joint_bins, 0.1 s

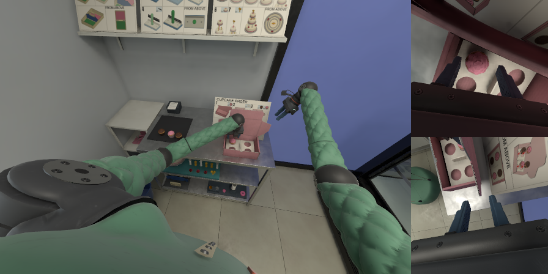R joints 58 2 -26 51 50 -104 -84, 998 -4 275, -15 40 -91, 94 35 -1, 35. L joints 35 26 -39 86 28 -90 64, 870 225 83, 25 9 -97, 53 -85 6, 65. Torso joints 931. Base. Head 30 46. Camera 139 43 840, 60 35 -72, 50 -87 0

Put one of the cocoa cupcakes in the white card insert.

128 128 128 128 128 128 128 82 129 128 128 129 129 126 128 151 128 128 128 128 128 128
